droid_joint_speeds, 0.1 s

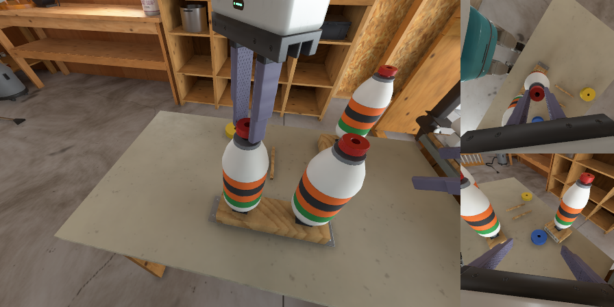R joints 118 115 -99 121 -71 70 -28, 382 -417 207, 58 40 -71, 57 -82 0, 128. L joints 115 6 -78 83 -66 106 -157, 380 -28 312, 0 0 -100, 87 50 0, 36. Torso joints 280. Base. Head 0 46. Camera 150 0 489, 69 0 -72, 0 -100 0

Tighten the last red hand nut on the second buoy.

[0.00, -0.01, 0.00, 0.00, 0.00, 0.00, 0.00, 0.00, 0.00, 0.00, -0.01, 0.00, 0.00, -0.01, 0.04, 0.63, 0.000, 0.000, 0.000, 0.00, 0.00, 0.00]
